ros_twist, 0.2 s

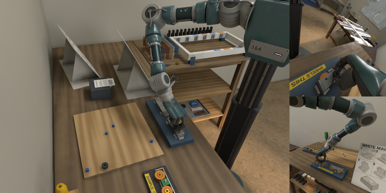R 308 -203 62, -1 0 -100, 3 100 0, 24, tips 14 28 124, 25 66 125, 6 68 125, -10 43 56, -22 42 51. Base. Camera 967 118 754, -63 -49 -60, -64 77 4

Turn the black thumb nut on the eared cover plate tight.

twist: {linear: {x: 0.004, y: 0.004, z: 0.001}, angular: {x: -0.02, y: 0.00, z: 1.89}}
gripper: {position: 0.026}
thumb: {thumb_x: -0.001, thumb_y: -0.009, thumb_z: 0.000}
index: {index_x: 0.000, index_y: 0.000, index_z: 0.000}
middle: {middle_x: 0.000, middle_y: 0.000, middle_z: 0.000}
ring: {ring_x: 0.001, ring_y: 0.000, ring_z: 0.005}
little: {little_x: -0.002, little_y: 0.000, little_z: 0.005}
cmd_vel: {linear: {x: 0.000, y: 0.000}, angular: {z: 0.00}}
